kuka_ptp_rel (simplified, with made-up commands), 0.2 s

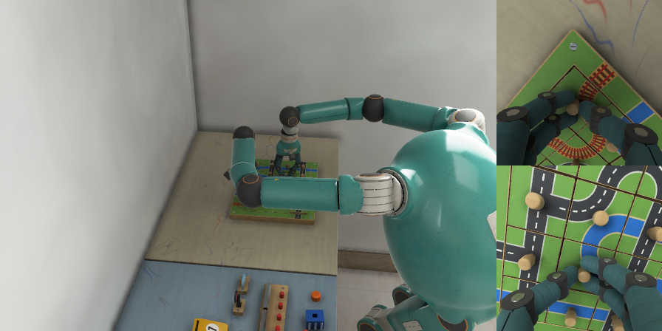R joints 112 22 -70 61 82 -89 5, 578 57 32, 0 2 -100, 54 84 2, 1, tips 0 -9 146, 12 10 147, -12 10 147. L joints 95 63 -61 84 -94 97 33, 564 265 32, -11 7 -99, 98 -16 -12, 1, tips 0 8 145, 12 -13 147, -12 -8 147. Torso joints 355. Base. Camera -578 1251 1199, 62 -54 -56, -67 -74 -2

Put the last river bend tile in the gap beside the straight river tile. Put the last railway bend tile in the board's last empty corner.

R: GRIP(0.0)
L: PTP_REL {A1 -0.08, A2 -0.02, A3 -0.03, A4 -0.02, A5 -0.05, A6 -0.09, A7 -0.02}
L: GRIP(0.3)
L: SET_thumb({thumb_x 0.0, thumb_y 1.3, thumb_z 1.1})
L: SET_middle({middle_x 0.0, middle_y -1.0, middle_z 0.4})
